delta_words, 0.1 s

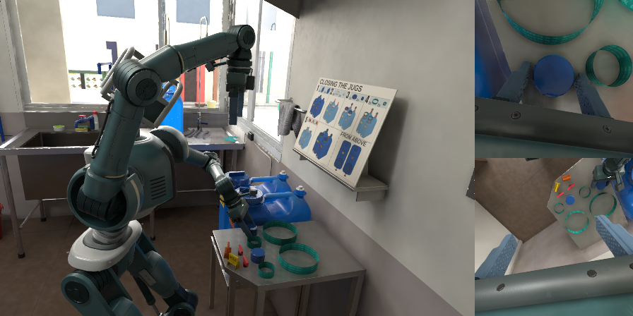R 6 166 864, 0 100 0, 14 0 99, 110. L 90 663 1080, 54 83 -14, -25 0 -97, 62. Base. Camera 1482, 2 32 95, 100 -6 0

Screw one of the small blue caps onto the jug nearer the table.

R right 0 L down 2 near 1 tipaway 0 close 25 B500500500
